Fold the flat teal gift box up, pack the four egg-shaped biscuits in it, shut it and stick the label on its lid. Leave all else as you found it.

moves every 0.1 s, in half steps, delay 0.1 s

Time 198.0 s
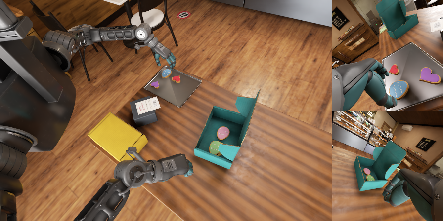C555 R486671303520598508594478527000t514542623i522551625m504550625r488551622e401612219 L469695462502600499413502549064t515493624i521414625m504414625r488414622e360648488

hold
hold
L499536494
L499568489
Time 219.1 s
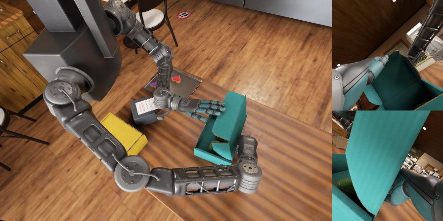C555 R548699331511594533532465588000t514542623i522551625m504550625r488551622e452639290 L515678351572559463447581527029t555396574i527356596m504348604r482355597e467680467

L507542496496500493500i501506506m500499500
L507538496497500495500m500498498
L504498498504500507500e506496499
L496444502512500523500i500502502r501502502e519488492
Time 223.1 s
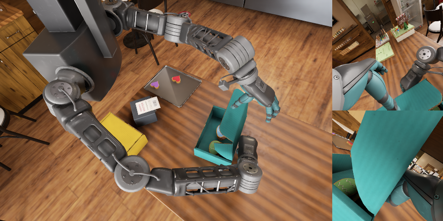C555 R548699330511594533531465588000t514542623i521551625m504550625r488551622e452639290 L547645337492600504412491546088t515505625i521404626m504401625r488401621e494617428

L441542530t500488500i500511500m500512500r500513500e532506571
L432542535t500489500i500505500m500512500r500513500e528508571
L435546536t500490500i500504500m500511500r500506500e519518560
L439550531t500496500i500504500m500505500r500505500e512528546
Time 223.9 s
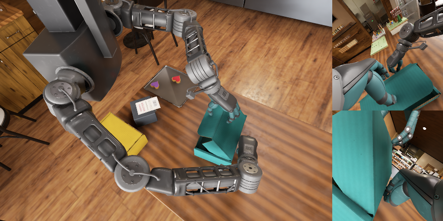C555 R548699331511594533531465588000t514542623i521551625m504550625r488551622e452639290 L524665349492600504412491546047t515483624i521422625m504420625r488418621e501626450

Ri500498499 Lt500505500i500497500m500498500
Lt499512501i500493501
Lt499515501i500492501m500495501
Lt499510500i500497500
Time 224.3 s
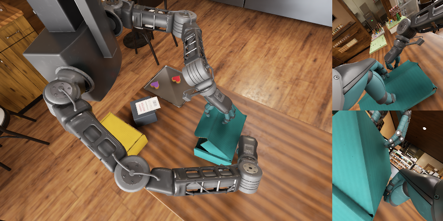C555 R548699330511594533531465588000t514542623i521551625m504550625r488551622e452639290 L523667349492600504412491546055t515488624i521418626m504419625r488418621e501627450

Ri500498500 L498502501499500498500t500505500i500501500m500500501
L493504504494500489500i500501500m500501500
L486508508491500480500t501500500
L481512508488500474500t501498500
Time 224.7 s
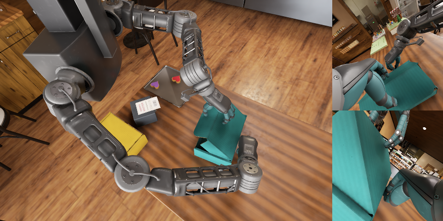C555 R548698330512594533531465588000t514542623i522551626m504550625r488551622e452639290 L522668350499600501411499546060t515493624i521418626m504419626r488418621e501628453

Ri499497499 L481514508487500475500t501497500
L481512508487500475500t500496500
Rt501503500 L483512507487500475500t501496500e500510521
L487516505488500477500t501496500e499510514
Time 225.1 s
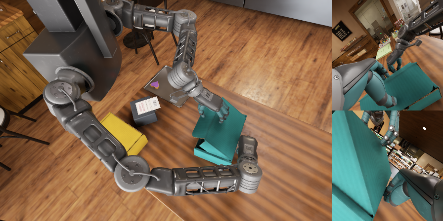C555 R548699331511594533531465588000t514541623i521551626m504550625r488551622e452639290 L519670352517598492413519545056t514490624i521418626m504419625r488418621e501631458

Rt501503499 L493520504488500479500e498514513
L495524503488500479500t501497500
L498524501488500479500
L505524497491500484500t501497500
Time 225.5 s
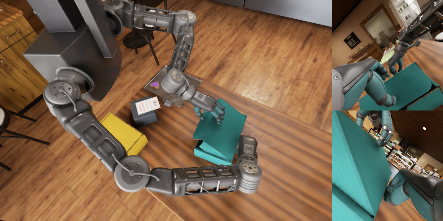C555 R548699331511594533531465588000t514542623i521551626m504550625r488551622e452639290 L518674352531594484417535543055t515488624i521418626m504419625r488418621e500635461

L514522492
Ri500498499 L523520488501500502500
L526520486505498509500
Rt500502499 L518520490503498505500
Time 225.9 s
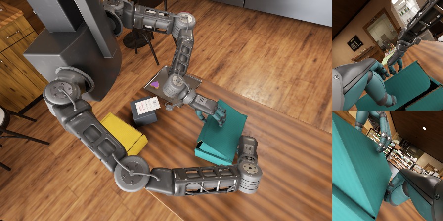C555 R548699330512594533532465588000t514542623i521550625m504550625r488551622e452639290 L522679350531594484417535543056t515489624i521418626m504419625r488418621e500636460

L507520496499500498500t502496501
L499520503t502495501
L496516505497500495500e498504501
L495514503496500493500t502494500
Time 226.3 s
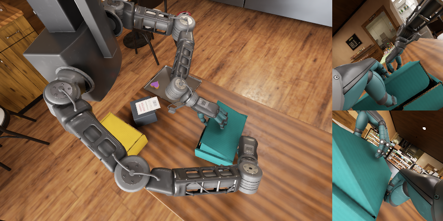C555 R548699330511594533532465588000t514541623i521550625m504550625r488551622e452639290 L522682350532593483417536543056t515489625i521418626m504419625r488418621e499638460

L495512503t501494500
L496508502503500505500t500496500i500502500m500502500r500506500
L498502501509500516500t500493499i500505499m500504499
L500500500512500521500t500493499
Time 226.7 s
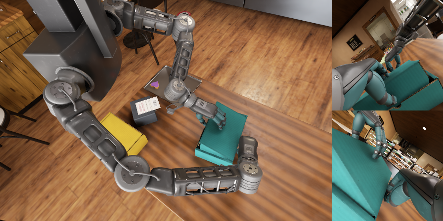C555 R548699330511594533532465588000t514541623i521550625m504550625r488551622e452639290 L521683351529594485416533544056t515489625i521419625m504418625r488423621e499638460

L500502500512500523500
L498506501514500526500i500502501m500503500
L496512502514500529500
L495516503513500527500t500494500i500504500m500505500r500502500e501492486
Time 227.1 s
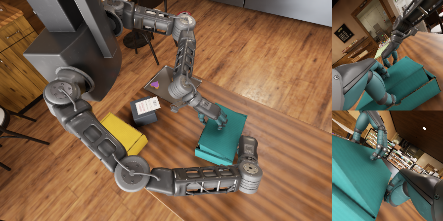C555 R548698330511594533531465588000t514541623i521550625m504550625r488551622e452639290 L520684351512599494412514546051t515486624i521421626m504418625r488424621e499636457

L495518503512500523500t500496500
L496518502511500519500t500497500i500503500r500503500
L498520501507500517500t500498500i500502500m500504500
L498526501506500511500t500502500i500497500m500498500r500495500
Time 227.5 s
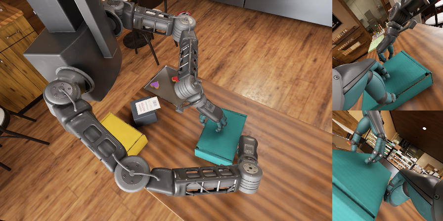C555 R548699330511594533531465588000t514541623i521551625m504550625r488551622e452639290 L519688351498600501411498546045t515483624i521423626m504423625r488427621e499636455

L498524501503500505500t500505500i500495500m500496500r500491500
L498516501
Li501494500m500497500
Li501493500m500496501
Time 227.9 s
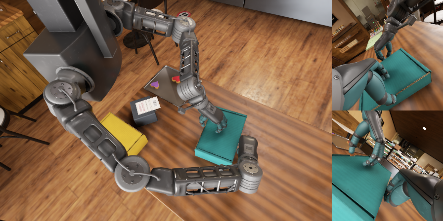C555 R548698331512594533531465588000t514541623i521551625m504550625r488551622e452639290 L519689351496600501411496546051t515487624i520422625m504421625r488419621e499637454

L498514501504500503500i501493501
Li501492501
Lm500496501
Li501491501
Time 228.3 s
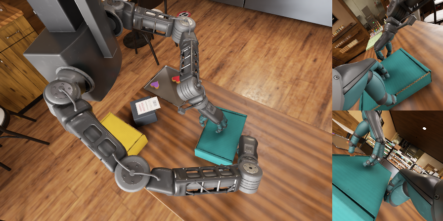C555 R548699330512594533531465588000t514541623i521551625m504550625r488551622e452639290 L519689351497600502411496546052t515488624i520422625m504420625r488418621e499637454

R499498498 L496510502t500494500i501501501m500503501r500505500
R514490492 L498488501i501503501m500504501
R524480482 L496464502501502502500i500504500r500505500
R517468456497510499500 L489458508498514496500t500496500i500506500m500505500r500505500
R498462430496518500500 L481474520495528491500t500497500i500503500m500502500e509486545
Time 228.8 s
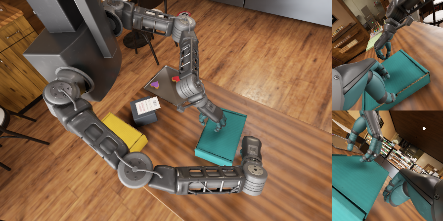C555 R551695326512594532533466588000t514541623i521551626m504550625r488551622e454637292 L518684352497600502413497549042t515482624i521425625m504424626r488425621e500635456

R469460419496522502500 L472492524492536489500t501484497i500509498m500505498e507492558
R452460428496524502500 L468498524492536489500t500495499i500504499m500502499
R442460436496524502500e414466426 L469500526490536490500t501487497i500508498m500506499
R434460442498522501500e409462434 L471502527490536490500t499507501i500496501m500499501
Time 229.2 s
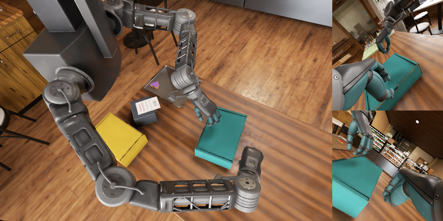C555 R543686310516595526548469582000t514541623i521551626m504550625r488551622e439631277 L512683357505600495429507570025t516471623i521433624m504429624r488427621e500634468

R429460450499522503500 L471502527488536491500t499508502
R424464457499522503500 L471502525489536492500
R418466463497522504500 L471504527489536492500
R416468466497522504500t501503500 L471504527487536493500t500501500i500499500
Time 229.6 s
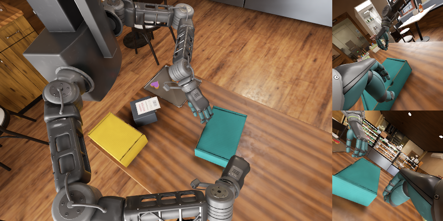C555 R527678301519596522562471573000t514541623i521551626m504550625r488551622e418624267 L506683362509598485450518585036t515479625i521428625m504427625r488427621e499635482

R415468474499522503500i500497499 L471504527487536493500
R412470480499522503500 L473504526488536495500
R410474485497522504500 L473504526486536496500e490476549
R415478490497522504500 L473504526485538497500e493466545
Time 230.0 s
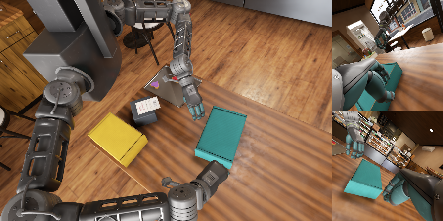C555 R509672296521596517574473562000t514542624i522551626m504550625r488551622e395615263 L500684367507596473475528593037t515479624i521428625m504427625r488427621e496633493

R445486496 L473506526486538499500
R481494499500504500500 L472506524487536500500
L481502520488530500500
L485502515491522500500
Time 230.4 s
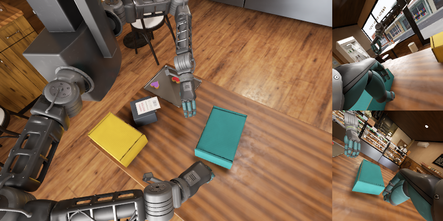C555 R502670295521597515577474558000t514542624i522551626m504550625r488551622e387612264 L495685372500593463499537593037t515479624i521428625m504427625r488427621e496622499

R500502500 L481504511492520502500
L481504511492522502500e523360433
L489504517491524500500e515350414
L484506525489530501500e504396425
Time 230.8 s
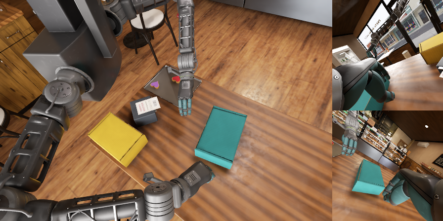C555 R502670295521597515577474558000t514542624i522551626m504550625r488551622e387612264 L491685375494590457514544589037t515479624i521428625m504427625r488427621e500598488

L476506527487534505500e501452456
R498500501 L471508525487538505500e504492477
L472506524488538507500e505510488
L474508523488538507500e506524494
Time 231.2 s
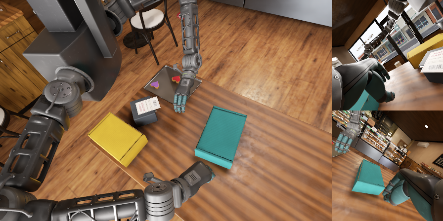C555 R502670295521597515577474558000t514542624i522551626m504550625r488551622e387612264 L486686380479585452534553578037t515479624i521427625m504427625r488427621e500593482

Rt500502499 L474508523488536507500e506534503
L474508523488536507500e507538501
L476508522489536508500e507542496
Ri499498499 L478508521490536510500e506548499
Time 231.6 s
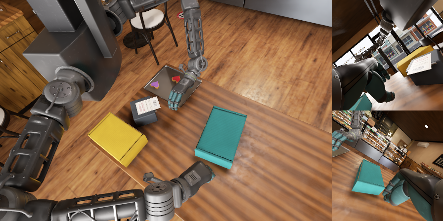C555 R502670295521597515577474558000t514542623i522551626m504550625r488551622e387612264 L480687385462579452549561562037t515479624i521428625m504427625r488427621e502601482

L477506520490536510500e505552497
L475508521490536510500e504554495
Re500502500 L475510521491536512500e502558492
L477508520491536512500e501558486
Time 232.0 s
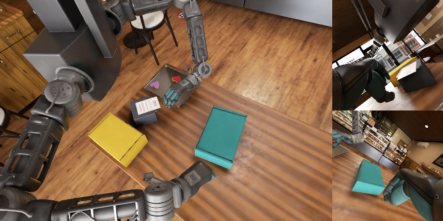C555 R502670295521597515577474558000t514542623i521551625m504550625r488551622e387612264 L474689390444572459558569543037t515479624i521428625m504427625r488427621e502612481

Re500502500 L476510518493536513500e498560483
L475510516493536513500e498556480
L473514517495536512500e500550466
L475512513495534512500
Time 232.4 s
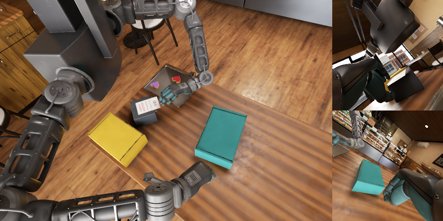C555 R502670295521597515577474558000t514542623i521551625m504550625r488551622e387612264 L468691394429565473560576523037t515479624i521428625m504427625r488427621e502623476

Ri500497499 L485508506498520508500
hold
hold
L501500502500500500500
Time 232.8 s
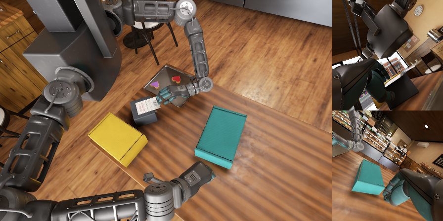C555 R502670295521597515577474558000t514542623i522551625m504550625r488551622e387612264 L466692396424562479559579517037t515479624i521428625m504427625r488427621e502626473

hold
L496500497t500495500i500504500m500505500r500504500
L483500493
L470500491t500495500i500504500m500505500r500504500
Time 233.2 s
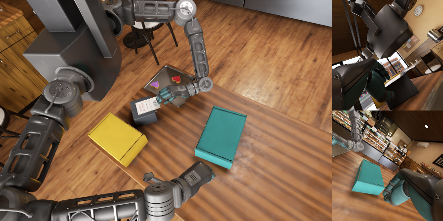C555 R502670295521597515577474558000t514542623i522551625m504550625r488551622e387612264 L464692395424562479559579517030t515475624i521430625m504431625r488430621e502626472

L462500489t500496500i500504500m500505500r500504500
L465500490t500496500i500504500m500505500r500504500
L478500494t500496500i500504500m500505500r500504500
Lt500496500i500504500m500505500r500504500
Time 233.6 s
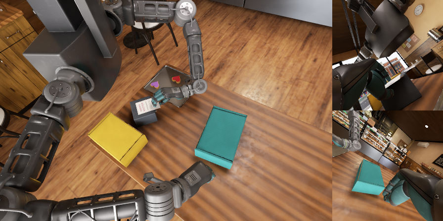C555 R502670295521597515577474558000t514542623i522551625m504550625r488551622e387612264 L458692393424561479559579517020t515471624i521435625m504437625r488435621e502627472

Lt500496500i500504500m500505500r500504500
Lt500496500i500505500m500505500r500504500
Lt500496500i500505500m500505500r500504500
Lt500495500i500505500m500505500r500504500
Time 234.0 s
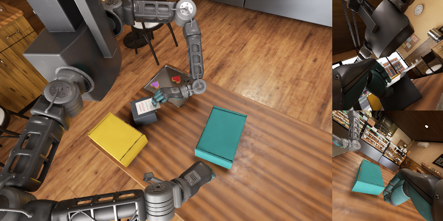C555 R502670295521597515577474558000t514542623i522551625m504550625r488551622e387612264 L458692393424561479559579517009t515466624i521441625m504442626r488440621e502627472

Lt500495500i500505500m500500499r500504500
Lt500495500i500505500m500500499r500504500
Lt500498499i500501499m500503499r500507500
L500496500t500495498i500504498m500504499
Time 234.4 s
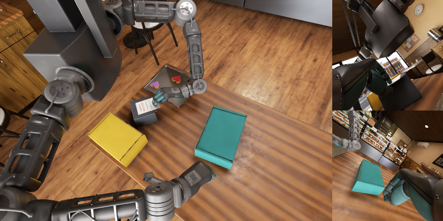C555 R502670295521597515577474558000t514542623i522551625m504550625r488551622e387612264 L458691393424561478559579517006t515464625i521443626m504443625r488445622e502627472

L508480502t501492497i499505498
L519464506r500501499
L527458508i500504499m500502499r500501499
L525460509t500495498i500504498m500503499
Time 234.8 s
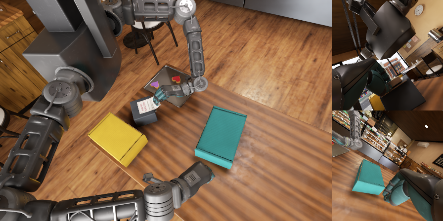C555 R502670295521597515577474558000t514542623i522551625m504550625r488551622e387612264 L461685394424562478559579517000t515459623i521446625m504446625r488449621e503623475

L520464507t500495498i500504498e503472505
L519462506t500494498i500504498m500503499e502470508
L521454505
L521444505
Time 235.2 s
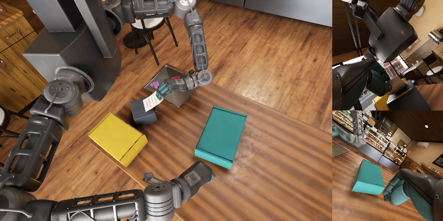C555 R502670295521597515577474558000t514542623i522551625m504550625r488551622e387612264 L465677395424562478559579517000t515459623i521447624m504446625r488449621e503617477

L519440506
L516446505i499504499
L511468503
hold
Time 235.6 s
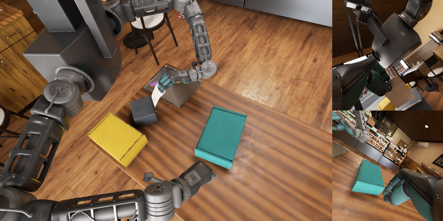C555 R502670295521597515577474558000t514542623i522551625m504550625r488551622e387612264 L469667396424562478559579517000t515458623i521447625m504447625r488449621e503611480

L498500501
hold
L508500493500498500500
L539500472500486500500
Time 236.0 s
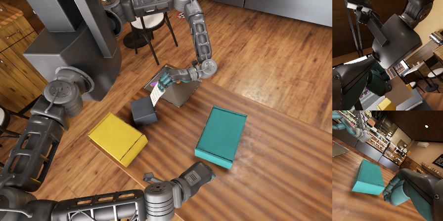C555 R502670295521597515577474558000t514542623i522551625m504550625r488551622e387612264 L469666396424561478559579517000t515459623i521447625m504447625r488449621e503611480

Ri499497499 L568502449502474499500
L582502437501468497500e504512475
L585502435499468498500e502508474
Re500498500 L584502436499468498500i500505498m500503498
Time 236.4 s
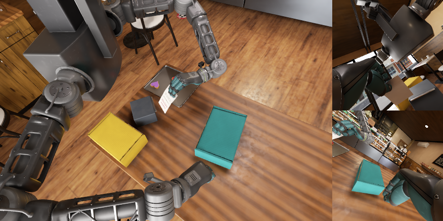C555 R502670295521597515577474558000t514542623i521551626m504550625r488551622e387612264 L485667383431562464555578529000t515459623i521447625m504447625r488449621e503614475

L584502436502466499500
L584502436502466499500
L584498436501466497500
L583502434499466498500e499514464
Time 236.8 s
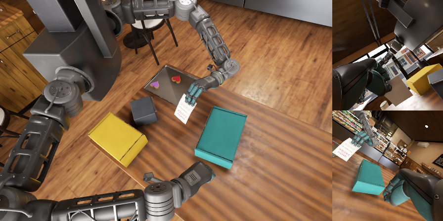C555 R502670295521597515577474558000t514542623i521551626m504550625r488551622e387612264 L503667369442563449547577542000t515459623i521447624m504447624r488449621e503618469

L583502434500466500500e500514454
L584502436502466499500
L584502436502466499500
L583502434502466499500
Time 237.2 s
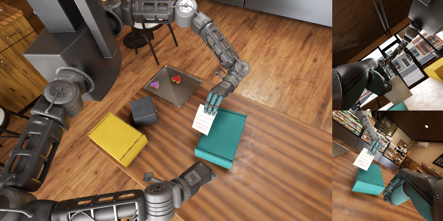C555 R502670295521597515577474558000t514542623i521551626m504550625r488551622e387612264 L521667355455564437536577553000t515459623i521447624m504447624r488449621e503621459

Ri500497499 L575502441501470497500
L546502463499482498500
L516500487500492500500
hold
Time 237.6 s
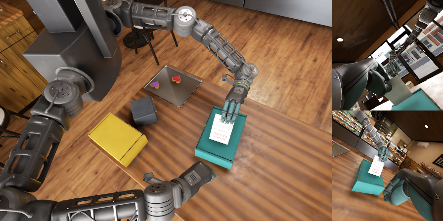C555 R502670295521597515577474558000t514542623i522551626m504550625r488551622e387612264 L532667347465564432529577557000t515459623i521447624m504447624r488449621e501625451

hold
hold
hold
hold
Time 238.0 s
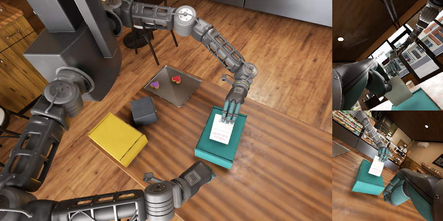C555 R502670295521597515577474558000t514542623i522551626m504550625r488551622e387612264 L532667347465564432529577558000t515459623i521447624m504447624r488449621e501624452

Lt500495498m501504498
hold
L499500498
hold
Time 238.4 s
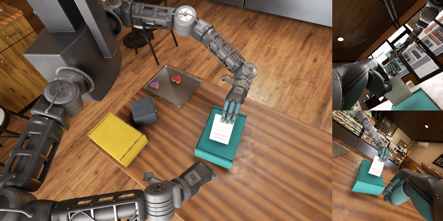C555 R502670295521597515577474558000t514542623i522551626m504550625r488551622e387612264 L532667347465564432529577558000t515459623i521447624m504447624r488449621e501624452

hold
L500512500
L502526499
L503538505
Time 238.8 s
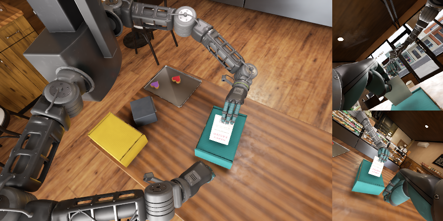C555 R502670295521597515577474558000t514542623i522551626m504550625r488551622e387612264 L532670347465564432529577558000t515459623i521447624m505447624r488449621e501626451

L508542514504500498500
L513546525507500496500
L514546526511500494500
L511546524516500491500
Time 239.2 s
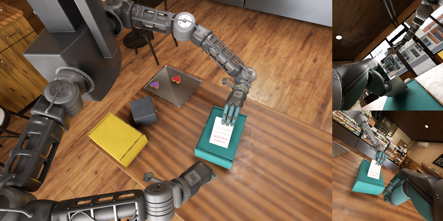C555 R502670295521597515577474558000t514542623i522551626m504550625r488551622e387612264 L534679351467568435531573561000t515459623i521447624m505447624r488449621e500630449

L508542519523500488500
L506526511529500486500
L503508501533500484500
L499494494534500484500e510448501
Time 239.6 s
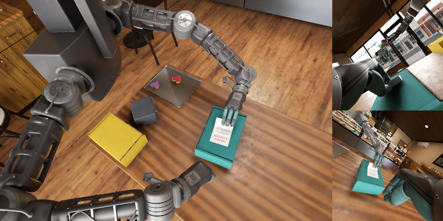C555 R502670295521597515577474558000t514542623i522551626m504550625r488551622e387612264 L535686354474582449537557573000t515459623i521447624m505448624r488449621e501625450

L496492493533500482500
L496492493532500483500e504456495
L496494493533500484500e500458487
L496494493526500488500e499470485
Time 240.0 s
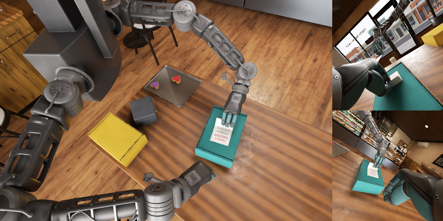C555 R502670295521597515577474558000t514542623i522551626m504550625r488551622e387612264 L535685353485594470542533584000t515459623i521447624m505448624r488449621e502615449

L498496496512500493500e500482491
hold
L501500502
hold
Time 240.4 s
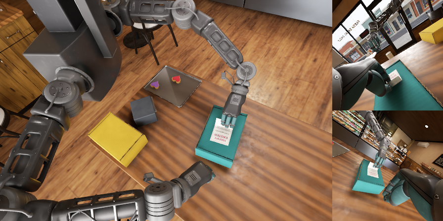C555 R502670295521597515577474558000t514542623i522551626m504550625r488551622e387612264 L535685353488596476543527586000t515459623i521447624m505448624r488449621e501613448

hold
L501500506514500492500t500496499i500503499m500502499
L505500513529500486500t500499500i500501500m500501500e496468489
L506496515534500484500t500501500i500499500m500499500r500499500e496466484
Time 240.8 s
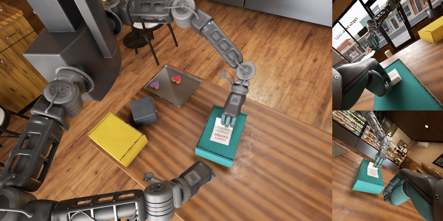C555 R502670295521597515577474558000t514542623i522551626m504550625r488551622e387612264 L535685354492599485544517588000t515460623i521447625m504447624r488449621e501610446

L506496515534500484500t500503500i500497500m500496500r500496500e494470481
L504502507530500484500t500505500i500494500m500493500r500493500e490474474
L500514500526500486500t500521500i500483500m500485500r500484500e490490469
L498522496519500489500t500538499i500471500m500474501r500471501e495510473
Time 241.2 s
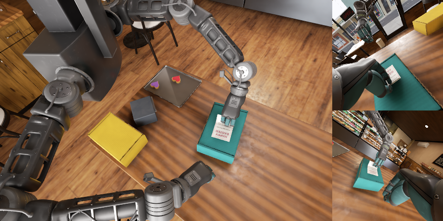C555 R502670295521597515577474558000t514542623i522551626m504550625r488551622e387612264 L537686357504600507545492589014t516468624i521439625m504439624r488440621e499605441

L498526496513500495500t500541498i500473501m500478502r500475501e496524484
L500520500t500533496i500480500m500481501
L499512503t502522496i500489500m499485502r500491500
Lt499496501i499489500m499487501
